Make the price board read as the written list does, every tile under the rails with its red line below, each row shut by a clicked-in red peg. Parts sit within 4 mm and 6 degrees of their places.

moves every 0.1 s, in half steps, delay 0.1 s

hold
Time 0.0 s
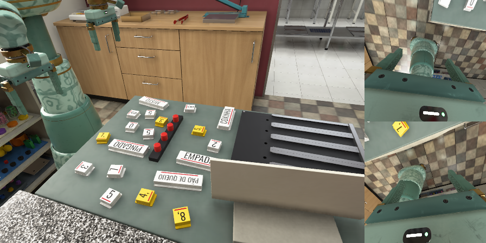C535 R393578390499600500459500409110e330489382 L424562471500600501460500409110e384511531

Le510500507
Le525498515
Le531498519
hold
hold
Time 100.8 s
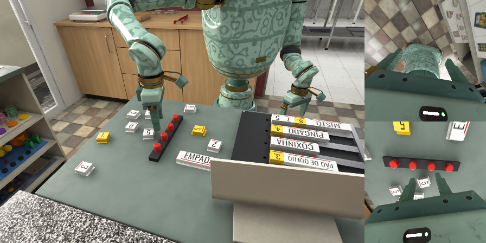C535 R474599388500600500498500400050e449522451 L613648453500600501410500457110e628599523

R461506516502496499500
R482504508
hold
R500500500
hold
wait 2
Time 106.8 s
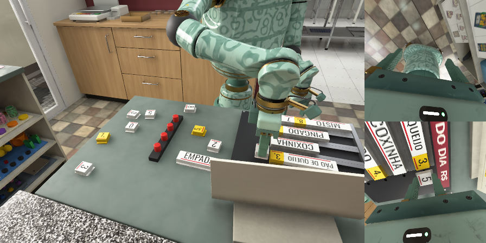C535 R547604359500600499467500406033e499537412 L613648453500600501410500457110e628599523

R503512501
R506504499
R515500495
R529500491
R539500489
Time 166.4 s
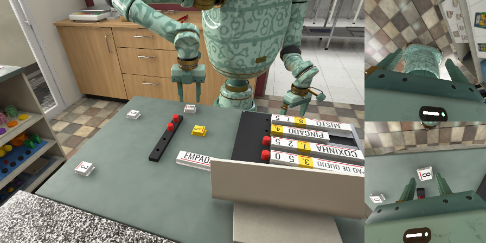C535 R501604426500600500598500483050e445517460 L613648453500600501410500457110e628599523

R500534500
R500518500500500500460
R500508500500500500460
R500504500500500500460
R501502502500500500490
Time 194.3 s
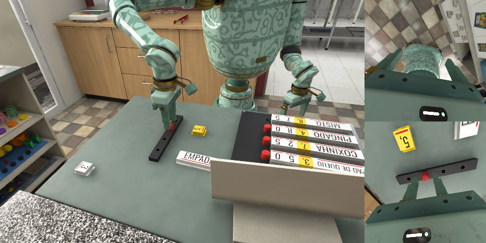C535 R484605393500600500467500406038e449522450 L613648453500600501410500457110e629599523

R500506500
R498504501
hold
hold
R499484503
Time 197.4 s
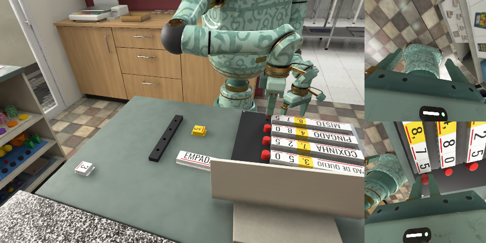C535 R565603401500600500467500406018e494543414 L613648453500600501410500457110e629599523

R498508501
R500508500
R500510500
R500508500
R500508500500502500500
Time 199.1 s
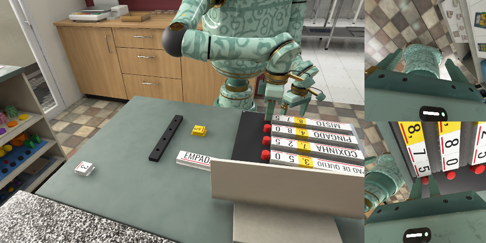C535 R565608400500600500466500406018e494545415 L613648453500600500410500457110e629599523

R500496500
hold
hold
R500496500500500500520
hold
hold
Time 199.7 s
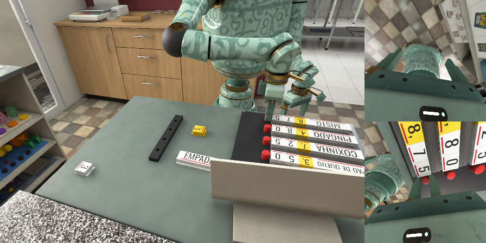C535 R565607400500600500466500406035e494545415 L613648453500600501410500457110e629599523

hold
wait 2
R499482503
R499462503
R501432506
R500412515500500500514
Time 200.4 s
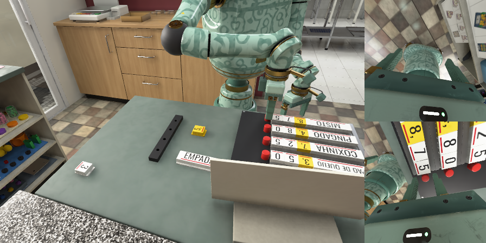C535 R565603400500600500466500406038e494543415 L613648453500600501410500457110e629599523

R501406535
R503414558500500500523
R502422576
R503432582501500502510
R502442576
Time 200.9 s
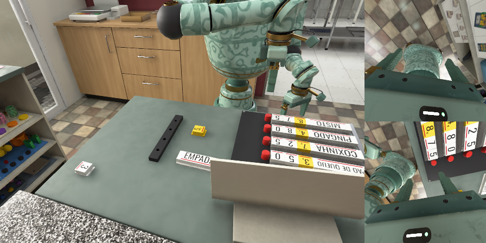C535 R565581411501600499466500406067e492530412 L613648453500600501410500457110e629599523

R502452565503500501503
R502466547503500501500
R501478530
R500490515
hold
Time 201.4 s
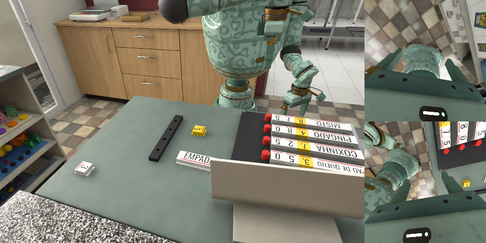C535 R566570426500600500466500406080e495521411 L613648453500600501410500457110e629599523

hold
hold
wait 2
R503498501
hold
hold
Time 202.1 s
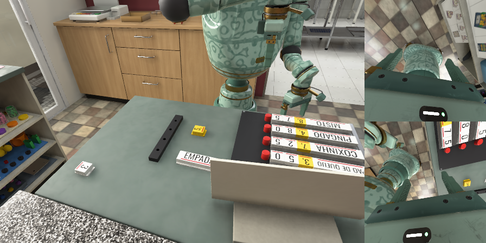C535 R566570426500600500466500406080e495520411 L613648453500600501410500457110e629599523

hold
hold
hold
hold
hold
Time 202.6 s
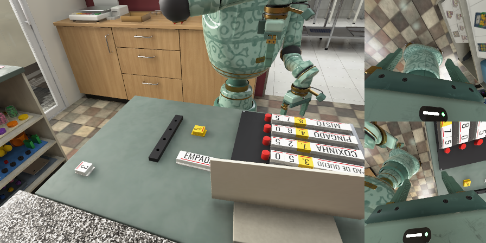C535 R566570426500600500466500406080e496520411 L613648453500600501410500457110e629599523

hold
hold
hold
hold
hold
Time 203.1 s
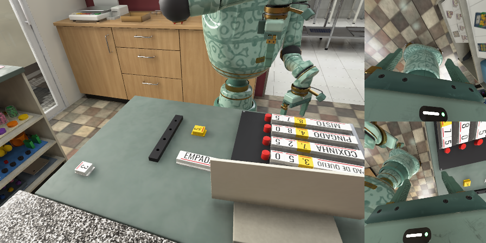C535 R566570426500600500466500406080e496520411 L613648453500600501410500457110e629599523

done
